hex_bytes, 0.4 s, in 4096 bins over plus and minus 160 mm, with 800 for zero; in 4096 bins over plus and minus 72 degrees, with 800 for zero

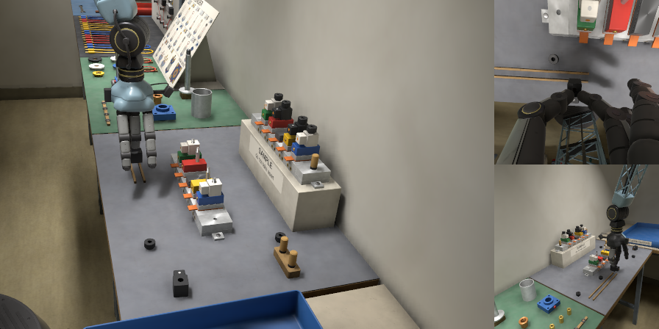R -241 581 1147, 0 100 0, 33 0 -94, 5, tips 0 -17 176, 30 98 175, 0 11 179, -30 98 175. Camera 681, 4 47 88, 100 -9 0

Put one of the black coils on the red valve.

BDC9BA563800800800FFF800800800800800800800800800800800800
